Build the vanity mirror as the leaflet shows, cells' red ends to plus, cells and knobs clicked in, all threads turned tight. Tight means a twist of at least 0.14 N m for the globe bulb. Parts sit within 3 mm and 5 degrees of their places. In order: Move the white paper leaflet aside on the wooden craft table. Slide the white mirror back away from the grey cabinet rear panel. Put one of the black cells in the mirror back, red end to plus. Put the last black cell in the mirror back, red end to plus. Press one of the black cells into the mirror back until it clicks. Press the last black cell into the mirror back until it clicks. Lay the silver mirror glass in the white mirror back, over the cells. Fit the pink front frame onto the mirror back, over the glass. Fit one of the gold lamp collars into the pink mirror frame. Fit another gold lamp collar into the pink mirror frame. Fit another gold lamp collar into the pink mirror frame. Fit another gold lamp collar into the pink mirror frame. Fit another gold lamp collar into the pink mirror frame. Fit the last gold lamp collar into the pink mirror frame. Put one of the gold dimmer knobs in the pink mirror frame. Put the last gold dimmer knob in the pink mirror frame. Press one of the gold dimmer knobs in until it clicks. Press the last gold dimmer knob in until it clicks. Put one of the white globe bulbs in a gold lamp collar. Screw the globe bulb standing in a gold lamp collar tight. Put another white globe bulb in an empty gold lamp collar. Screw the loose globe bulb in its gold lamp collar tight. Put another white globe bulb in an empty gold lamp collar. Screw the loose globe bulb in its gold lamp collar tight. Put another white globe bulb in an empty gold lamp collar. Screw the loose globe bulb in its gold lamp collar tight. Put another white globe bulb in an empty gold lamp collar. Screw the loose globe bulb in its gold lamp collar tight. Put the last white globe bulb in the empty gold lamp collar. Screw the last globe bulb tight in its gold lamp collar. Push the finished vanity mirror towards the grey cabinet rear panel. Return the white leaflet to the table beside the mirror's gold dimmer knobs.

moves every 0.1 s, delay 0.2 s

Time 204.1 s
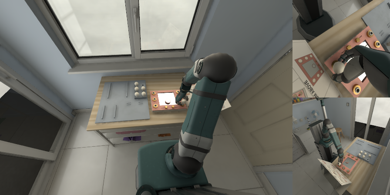C552 R578666375554580526428560466044t515517624i524576625m506577626e553543316 E495552

R503500497500459500500
R502500498500474500500t500505500i500495500m500494500
R501500500500488500500t500504500i500495500m500500499
Rt499500500i499500500m500499499
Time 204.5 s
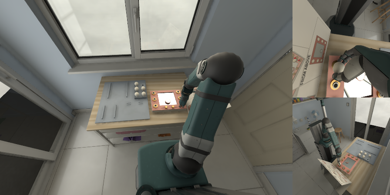C552 R579666374528580553463560430036t516521625i524571625m506572626e554541313 E495552

Rt500507499i499497500m500495499
Rt500512497i499494498m500492498
R500500501500506500500t501513497
R499500501500518500500t501513497i499493499m500492498
R497500503500532500500t501515497i499493499m500490498
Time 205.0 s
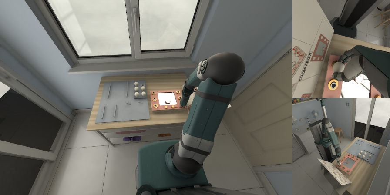C552 R579666374528580553462560430034t515522624i524571625m506571625e554541313 E495552

R496500504500546500500t501517496i499492498m500489497
R497500506500555500500t502518496i499491498
R498500507501558500500t502519495
R500500507501558500500t502517496i499493499
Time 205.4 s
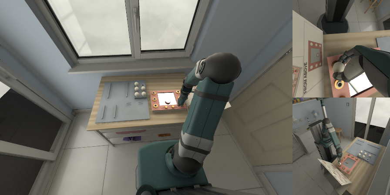C552 R578666375551580531432560458033t515523624i524570625m506571626e553543316 E495552

R501500507501558500500t502518495i499491498
R502500507501557500500
R504500506501558500500
R506500505500558500500
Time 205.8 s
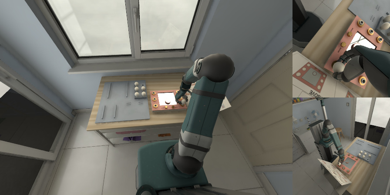C552 R578666376555580476427560531033t516523624i524570625m506571626e555547320 E495552

R506500504500558500500
R507500503500558500500
R508500501501557500500
R507500500500558500500
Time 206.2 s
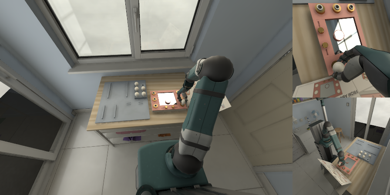C552 R579667376519580443475560576033t516523624i525570625m506571626e559549322 E495552

R507500499500558500500
R507500497500558500500
R506500496500558500500t500517496i498493498m500491497
R505500496500558500500t500519495i498492498m500490497
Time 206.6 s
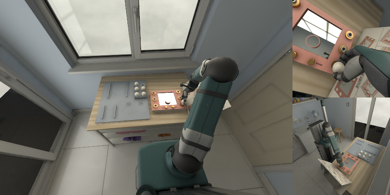C552 R579667376475580445533560573033t516522624i525570625m506570625e562548320 E495552

R504500495500558500500t500516496i498493498m500492497
R502499494500557500500t500518496m500491497
R501500494499557501500t501519495i499492498
R500500494499558501500t501516497i499494499
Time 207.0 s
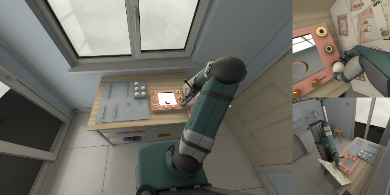C552 R580667375441580489579560516033t515522624i524569625m506571625e563545316 E495552

R498500494500558500500t502514497i499495499m500493498
R497500494500558500500t502516497i499494499m500492498
R496500495500558500500t502515497
R495500496499558501500t502514497i499495499
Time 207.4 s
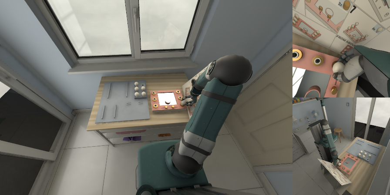C552 R580667375449580532568560459033t515522624i524569625m506571625e560542312 E495552

R494500498499557500500
R494500499500551500500t502516497i499494499
R496500500500540500500t502514497
Rt501507499i499497500m500496499
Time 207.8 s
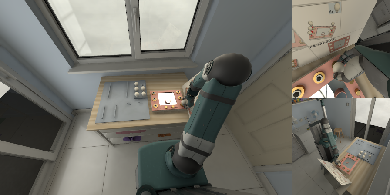C552 R579667374489580559515560421033t515522624i524570625m506571626e556541311 E495552

R501500500500494500500t500499500i500499500m500499500
R504500500501471500500t500498500i500502500m500502500
R506500501501454500500t499496500i500504500m500505500
R506500503500445500500t500496500i500504500
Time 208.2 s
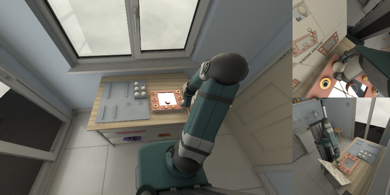C552 R579667374497580560504560420035t516521625i524571626m506571626e557541311 E495552

R505500504500443500500t500497500
R504500504500443500500t500499500i500502500
R504500505500442500500
R502500505500442500500i499501500
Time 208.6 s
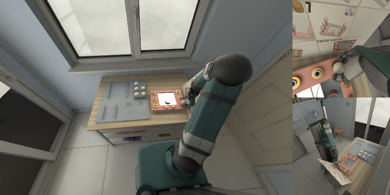C552 R580667375455580540559560446043t515517625i525575626m506576626e560542312 E495552

R501500506500442500500
R500500506501443500500
R498500506501442500500
R497500505500442500500
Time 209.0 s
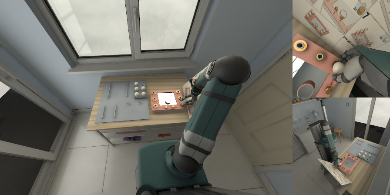C552 R580667375440580493579560509044t515517625i524576626m506576626e563546316 E495552

R496500505500442500500
R495500504500443500500
R494500502500443500500
R494500501500442500500
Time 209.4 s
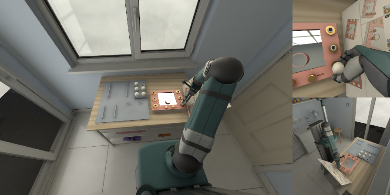C552 R580667376466580451546560565044t515517625i524576626m506576626e562549320 E495552

R494500500500442500500
R494500499500443500500
R494500498500442500500
R495500496500442500500
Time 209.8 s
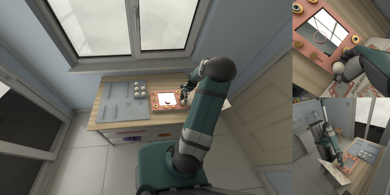C552 R579667376514580442481560578044t515517625i524576626m506576626e559549322 E495552

R496499495500443500500
R497499494500443500500
R498500494500442500500
R499500494500442500500
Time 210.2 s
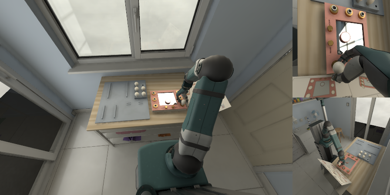C552 R578667375556580478426560530044t515517625i524576626m506576626e555547320 E495552

R500500494500442500500
R502500495500442500500
R503500495499443500500
R504500496499449500500t500506500i500494500m500494500
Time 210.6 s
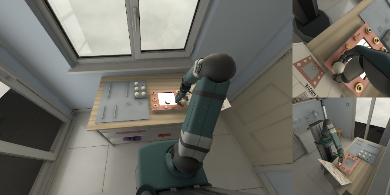C552 R578667375556580522425560472044t515517625i524576626m506576626e553543316 E495552

R503500497500460500500
R502500498500474500500t500505500i500494500m500494500
Rt500501499i500498499m500499499
R501500500500497500500t500507498i500495499m500496498
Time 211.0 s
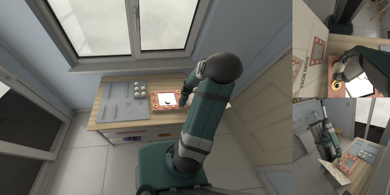C552 R578667374531580552459560432036t515521625i524572626m506572626e554541313 E495552

Rt501515496i499493498m500493497
Rt501519496i499490498m500491497
R500499500500507500500
R499499501500518500500m500490497
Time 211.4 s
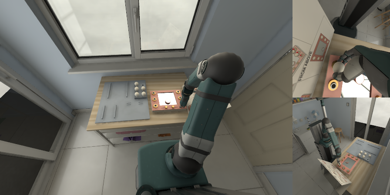C552 R579667374528580553463560429033t515523624i524571625m506571625e554541313 E495552

R498500502500532500500t502517496
R497500504501546500500
R497500506501555500500
R498500507500558500500
